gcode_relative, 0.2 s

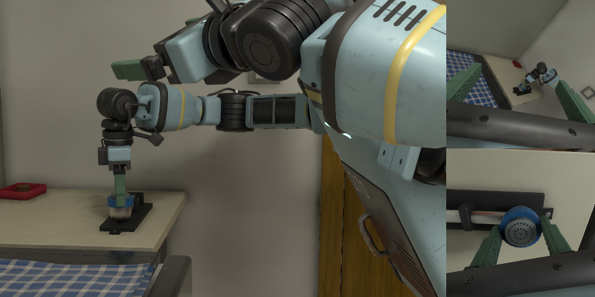R 563 -348 918, 0 -2 -100, -12 99 -2, 55. L 446 242 1247, 59 -80 -7, -71 -56 42, 110. Base. Camera 417 993 1248, -6 -98 -16, -100 6 0

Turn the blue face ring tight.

T1 G91 G1 X0.0 Y0.4 Z0.3 A0.0 B-0.2 C-13.3 S37.7
